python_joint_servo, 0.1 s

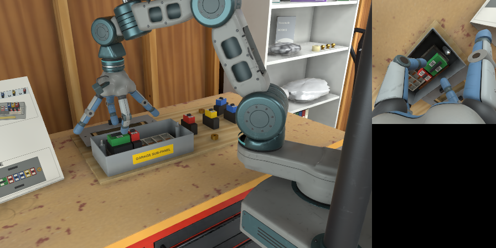R joints -23 -10 19 91 1 70 38, 547 286 125, 1 0 -100, 100 -8 1, 54, tips 0 -37 157, 117 0 144, 0 36 157, -117 0 144. Torso joints 577. Base. Camera -246 622 476, 75 -54 -39, -59 -81 -1
arm.servo_j([-0.405, -0.182, 0.325, 1.596, 0.015, 1.214, 0.657])
arm.gripper.move(0.054)
arm.move_thumb(0.000, -0.037, 0.157)
arm.move_index(0.117, 0.000, 0.144)
arm.move_middle(0.000, 0.036, 0.157)
arm.move_ring(-0.117, 0.000, 0.144)
torso.move(0.577)
base.move(0.000, 0.000, 0.000)

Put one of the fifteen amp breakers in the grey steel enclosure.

arm.servo_j([-0.348, -0.168, 0.246, 1.671, -0.016, 1.212, 0.614])
arm.move_index(0.123, 0.000, 0.139)
arm.move_middle(0.000, 0.037, 0.157)
arm.move_ring(-0.123, 0.000, 0.140)
